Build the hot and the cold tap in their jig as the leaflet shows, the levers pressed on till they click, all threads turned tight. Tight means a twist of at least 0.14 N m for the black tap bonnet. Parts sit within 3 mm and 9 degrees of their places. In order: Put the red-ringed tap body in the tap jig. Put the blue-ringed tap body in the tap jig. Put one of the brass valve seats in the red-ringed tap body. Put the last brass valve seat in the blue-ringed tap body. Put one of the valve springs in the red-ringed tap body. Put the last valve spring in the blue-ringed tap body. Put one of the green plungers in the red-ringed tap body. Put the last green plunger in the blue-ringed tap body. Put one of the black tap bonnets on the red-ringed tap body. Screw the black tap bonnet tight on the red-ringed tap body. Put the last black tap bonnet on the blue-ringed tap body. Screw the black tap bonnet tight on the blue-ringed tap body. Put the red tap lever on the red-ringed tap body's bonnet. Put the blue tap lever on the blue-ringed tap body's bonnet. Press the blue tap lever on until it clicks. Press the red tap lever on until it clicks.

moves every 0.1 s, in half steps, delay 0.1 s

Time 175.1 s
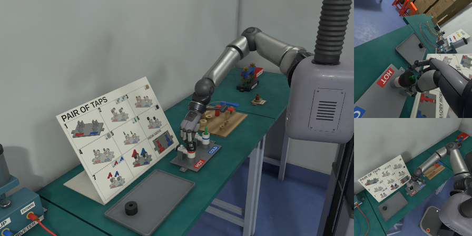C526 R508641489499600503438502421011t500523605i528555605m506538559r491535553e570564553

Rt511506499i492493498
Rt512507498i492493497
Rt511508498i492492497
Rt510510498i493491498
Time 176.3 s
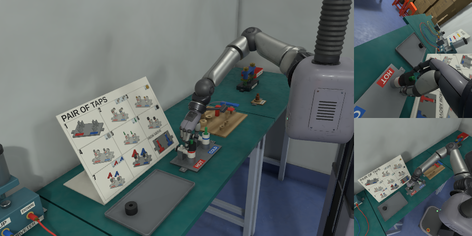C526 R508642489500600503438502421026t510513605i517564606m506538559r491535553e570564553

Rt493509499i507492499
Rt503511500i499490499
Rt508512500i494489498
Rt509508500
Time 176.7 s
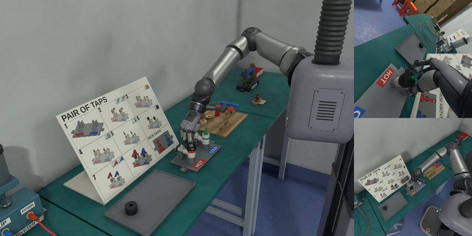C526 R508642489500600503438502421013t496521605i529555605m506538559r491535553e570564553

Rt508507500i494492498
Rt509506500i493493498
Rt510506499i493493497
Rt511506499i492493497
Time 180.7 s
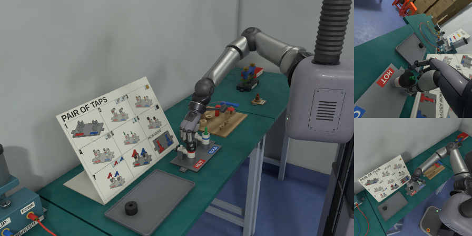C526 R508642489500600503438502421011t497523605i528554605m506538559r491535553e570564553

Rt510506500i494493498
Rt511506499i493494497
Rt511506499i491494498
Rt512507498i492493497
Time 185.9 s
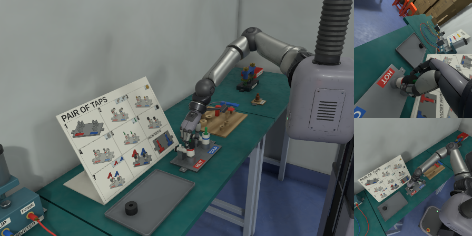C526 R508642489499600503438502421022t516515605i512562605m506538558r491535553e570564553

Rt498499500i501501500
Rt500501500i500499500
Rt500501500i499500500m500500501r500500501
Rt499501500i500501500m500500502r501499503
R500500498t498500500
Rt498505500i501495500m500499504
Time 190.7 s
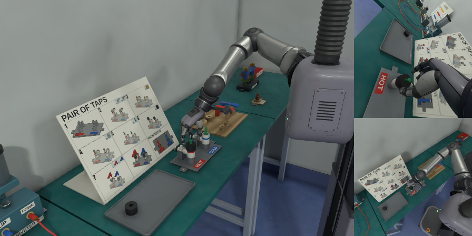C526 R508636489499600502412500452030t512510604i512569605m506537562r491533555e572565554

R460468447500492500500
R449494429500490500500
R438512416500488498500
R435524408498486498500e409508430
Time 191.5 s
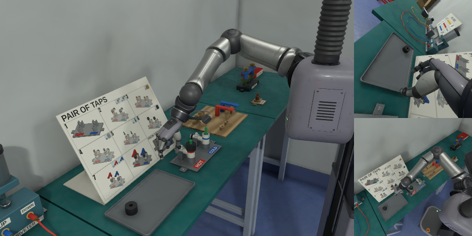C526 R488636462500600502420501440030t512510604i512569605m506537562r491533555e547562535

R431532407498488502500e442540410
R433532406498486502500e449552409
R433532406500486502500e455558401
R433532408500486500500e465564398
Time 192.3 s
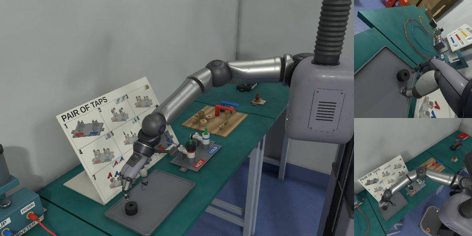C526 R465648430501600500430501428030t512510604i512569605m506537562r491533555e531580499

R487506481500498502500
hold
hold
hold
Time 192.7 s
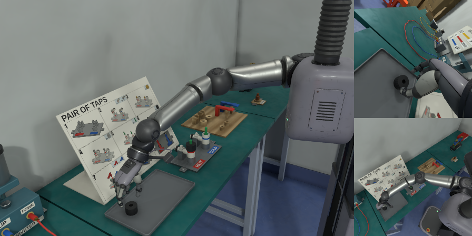C526 R462649426500600500432500427030t512510604i512569605m506537562r491533555e530585491

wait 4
R502512500
R502526500
R502536500
R502532500
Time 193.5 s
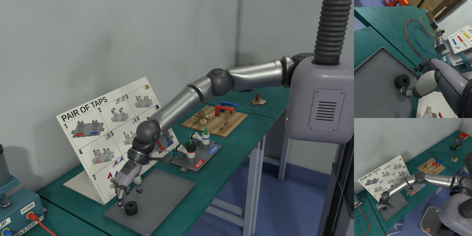C526 R462651427500600500431500427030t512510604i512569605m506537562r491533555e531586491

R502520500
hold
hold
hold
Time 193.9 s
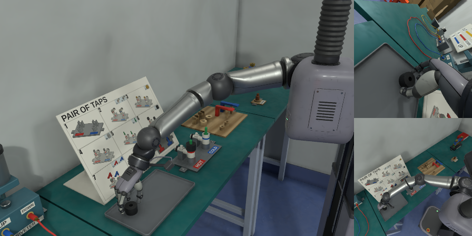C526 R462656427500600500431500427030t512510604i512569605m506537562r491533555e531588490

Rt500505500i500496500
Ri500495500
Rt500505500i500495500
Rt500504500i500495500
Rt500504500i500495500
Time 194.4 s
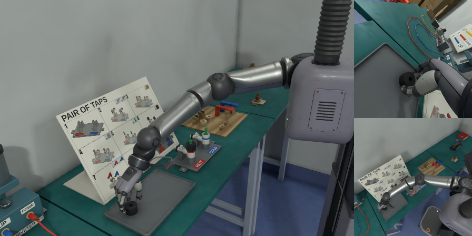C526 R462656427500600500431500427023t512515604i512564605m506537562r491533555e531588490

Rt500504500i500495500
Rt500501500i500498500
Rt501505499i501494499m500500499r500501499
Rt501507499i501493499m500500497r501500497
Rt501509498i501491498
Rt500509499m500500497r500500498
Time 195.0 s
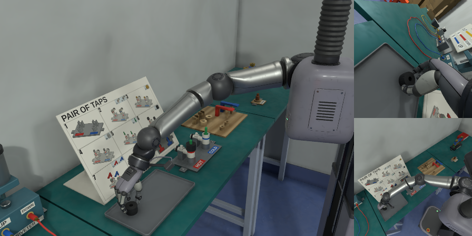C526 R462656427500600500431500427020t513516604i513561605m506537560r492534554e531588490

Rm500500497r500500498
Rr500500498
Rm500500497r500500498
R502496500t501509498r500500498
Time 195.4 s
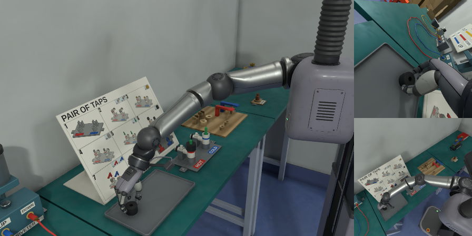C526 R462656427500600500431500427019t512517605i512560605m506537557r492534551e531588490

R504474502m500500497r500500498
R509450509
R524436532500498500500e499448566
R542436557i501491499m500501499r500501499e505438594
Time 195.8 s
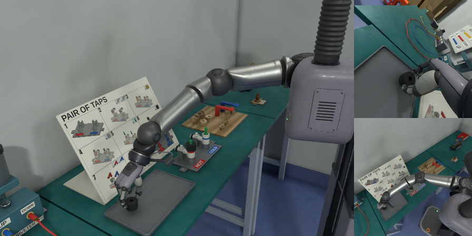C526 R463650428500600500431500427019t513517604i512561605m506537554r492534549e531585492

R558446580500496500500e518440615
R569456593e531444622
R575464599500496498500
R575466601m500500499r500501499
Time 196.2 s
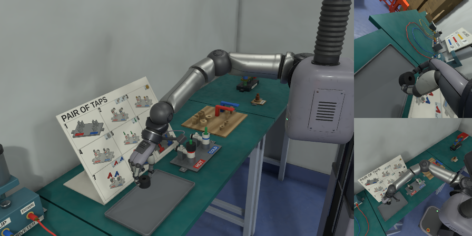C526 R473641442500600500433500426020t513517604i512561606m506538553r492535548e533575511

R575468601500496498500
R575466599e569470603
R575466599500496500500e579480601
R573466599502496500500e587486594
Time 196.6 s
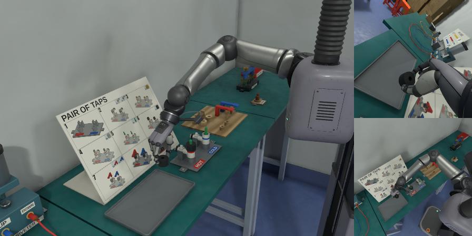C526 R486635461500600500434500425020t513517604i512561606m506538552r492535547e543567531

R573468601e594492588
R573470601502496498500
R575476601500496498500
R575482601
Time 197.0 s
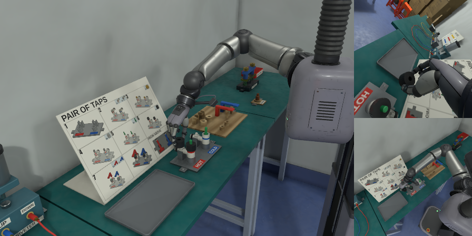C526 R499629479500600500436500423020t513517604i512561606m506538552r492535547e560565547

R575490603502496498500
R575496603
R571498599
R566500590500498500500
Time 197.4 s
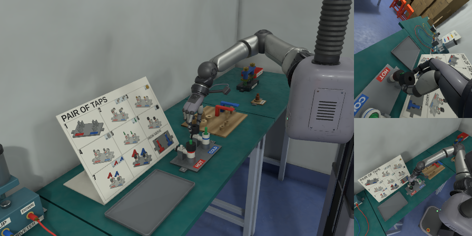C526 R513628498500600500437500422020t513517604i512561606m506538552r492535547e582568558

R553500572
R540504553500498498500
R524512534502498498500
R513520519
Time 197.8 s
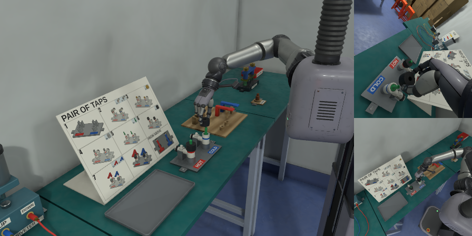C526 R522628510500600500438500422020t513517604i512561606m506538552r492535547e600573561

R507516510
hold
hold
R500500498
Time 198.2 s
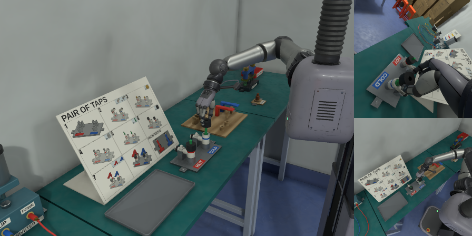C526 R523630513500600500438500421020t513517604i512561606m506538552r492535547e602575561

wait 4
R498500496
hold
hold
R500498498
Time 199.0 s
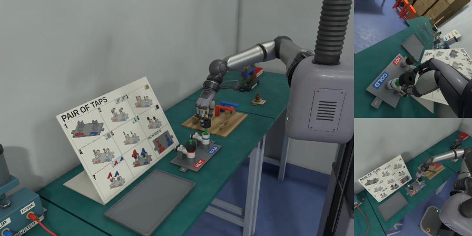C526 R523631512500600500438501421020t513517604i512561606m506538552r492535547e602574561

hold
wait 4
R500508500498500502500
R500518500
R500526500498500502500
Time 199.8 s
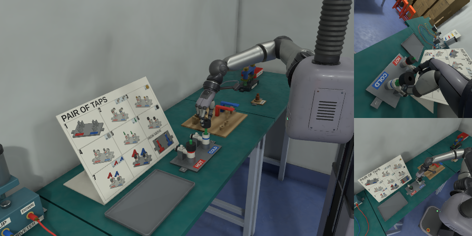C526 R523631512500600500438500421020t513517604i512561606m506538552r492535547e602575561

R500528500
R500528498
R500526498
R500526498
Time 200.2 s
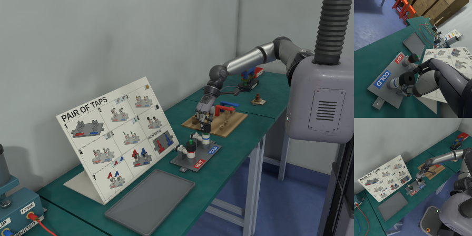C526 R523637513499600499438499421020t513517604i512561606m506538552r492535547e602575561

R500524498t500508499i502490498r500501499
R500516498
hold
hold
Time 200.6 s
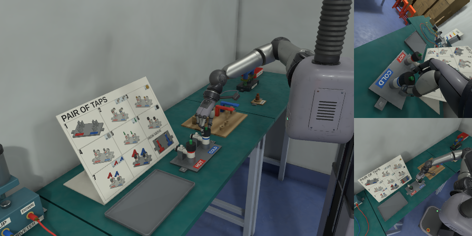C526 R523640513499600499438499421020t512516604i513560606m506538552r492536546e601576561

Ri501492499
Rt500499500i500501500m500500501r500500501
Rt499495500i500505500m500500502r500499502
Rt495496500i504504500m500500503
Rt489499500i510500500r500499502
Rt485504500i516495500m500500502r500500502
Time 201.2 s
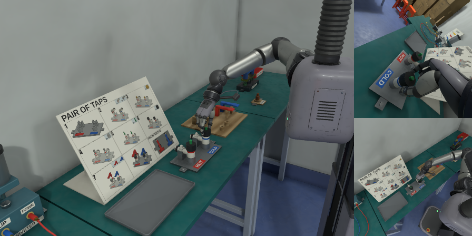C526 R523641513499600499438499421026t510513604i515564606m506537555r492536548e601576561

Rt486507500i514493500
Rt492509500i507492500m500500502
Rt501511500i499491499r500500501
Rt507512500i494489498
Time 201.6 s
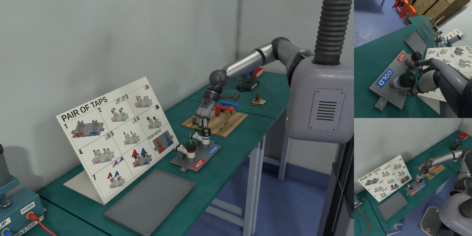C526 R523641513499600499438499421015t495519604i530557606m506537557r492536550e601576561

Rt510508500i494491498
hold
Rt509505500i494493498r500500501
Rt509505499i493493497
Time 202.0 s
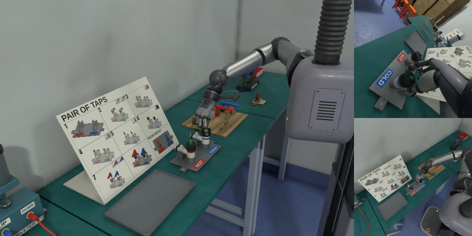C526 R523641513499600499438499421011t499523605i528555606m506537557r492536550e601576561

Rt510505499i492494498
Rt511505498i491493497
Rt512507498i492493498
Rt511508498i492492498m500500501
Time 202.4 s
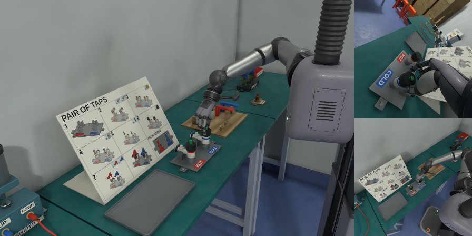C526 R523641513499600499438499421017t505519605i520558606m506537557r492536551e601576561

Rt510509498
Rt505499500i495501500
Rt503497500i498502500
Rt501495500i498504500
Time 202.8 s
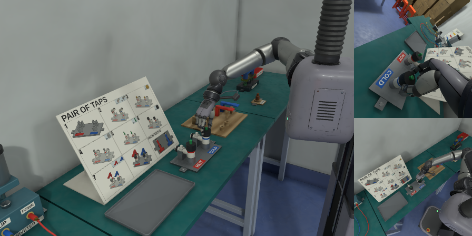C526 R523641513499600499438499421020t513516605i512561606m506537558r492536551e601576561

Rt498496500i501504500
R500500498t491498500i508502500
Rt485503500i515497500
Rt482507500i517493500
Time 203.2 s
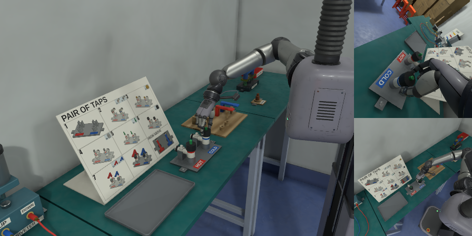C526 R523641513499600499438499421026t509512605i516565606m506537558r492536551e601576561

Rt488509500i511492500
Rt497510500i503491499
Rt505511500i496489498
Rt508511500i494489498
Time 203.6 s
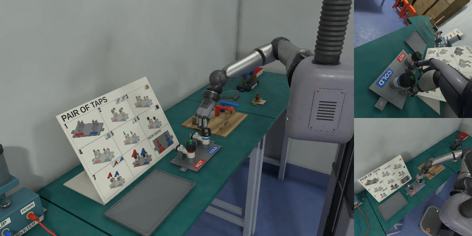C526 R523641513499600499438499421012t495522605i529555606m506537558r492536551e601576561

Rt509506500i494492498
Rt509505500
Rt509504500i493493498
Rt510505499i492493497
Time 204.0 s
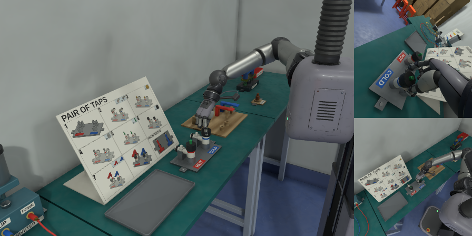C526 R523641513499600499438499421011t499523605i527555606m506537558r492536551e600576561

Rt511505498i491493497
Rt512506498i492493497
Rt511508498i492492498
Rt510509498i493491498
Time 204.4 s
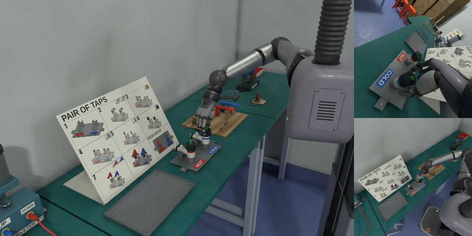C526 R523641513499600499438499421018t507518605i519559606m506537558r492536551e600576561

Rt508510498
Rt504498500i497501500
Rt502495500i499504500
Rt500495500i500504500
